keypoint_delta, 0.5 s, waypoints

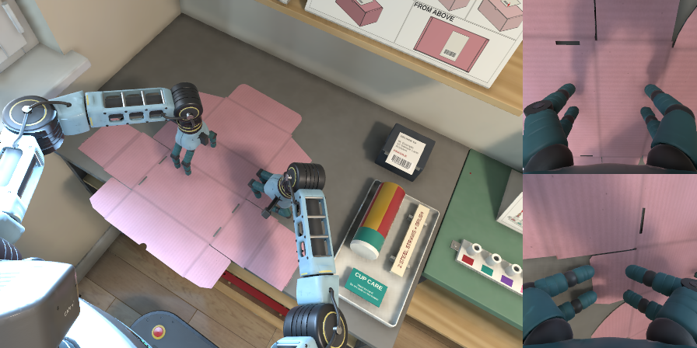R 64 926 435, -31 93 21, -76 -38 52, 34, tips 19 -25 110, 19 25 109, -19 24 109, -19 -24 109. L -134 907 555, 0 100 -1, 56 0 83, 93, tips 19 54 131, 19 -55 131, -19 -55 131, -19 55 131. Base. Camera 940, 5 88 48, 100 -5 0

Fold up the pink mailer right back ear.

R511500513497498504504502499t500500500i500500500m500500500r500500500 L510501514503499504498500497i500500499m500500500r500500500 B486501500
